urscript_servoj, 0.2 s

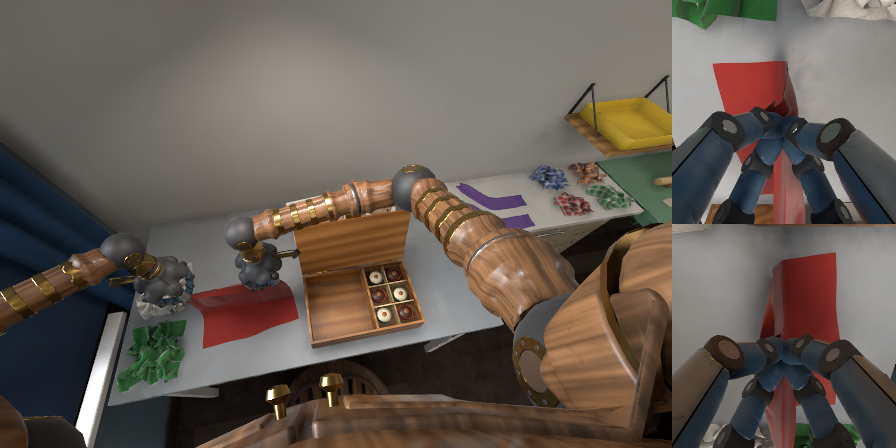R joints 10 63 -103 102 61 -85 -38, 471 141 200, -1 0 -100, -70 71 0, 2, tips 0 -11 180, 8 -1 179, 0 11 179, -14 1 180. L joints 81 76 -120 121 62 -73 -88, 473 400 201, 0 0 -100, 71 70 -1, 0, tips 0 8 180, 11 0 179, 1 -12 180, -11 0 180. Torso joints 577. Base. Camera 107 -10 1010, 55 -11 -83, -19 -98 0
servoj([0.1813, 1.0999, -1.7901, 1.7818, 1.0640, -1.4751, -0.6691]) # right
rq_move(252) # right
set_thumb([0.000, -0.011, 0.180]) # right
set_index([0.008, -0.001, 0.179]) # right
set_middle([0.000, 0.011, 0.179]) # right
set_ring([-0.014, 0.001, 0.180]) # right
servoj([1.4222, 1.3243, -2.0933, 2.1058, 1.0749, -1.2741, -1.5414]) # left
rq_move(255) # left
set_thumb([0.000, 0.008, 0.180]) # left
set_index([0.011, 0.000, 0.179]) # left
set_middle([0.001, -0.012, 0.180]) # left
set_ring([-0.011, 0.000, 0.180]) # left
set_torso([0.577])
set_base([0.000, 0.000, 0.0000])

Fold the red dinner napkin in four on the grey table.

servoj([0.1815, 1.0916, -1.7948, 1.7398, 1.0561, -1.4530, -0.7012]) # right
rq_move(255) # right
set_thumb([0.000, 0.011, 0.165]) # right
set_index([-0.022, 0.000, 0.157]) # right
set_middle([0.000, -0.019, 0.157]) # right
set_ring([0.020, 0.000, 0.157]) # right
servoj([1.3973, 1.3062, -2.0930, 2.0597, 1.0680, -1.2629, -1.5528]) # left
set_thumb([0.000, -0.015, 0.164]) # left
set_index([-0.019, 0.000, 0.158]) # left
set_middle([0.000, 0.021, 0.157]) # left
set_ring([0.023, 0.000, 0.157]) # left
set_base([0.000, 0.000, -0.0003])
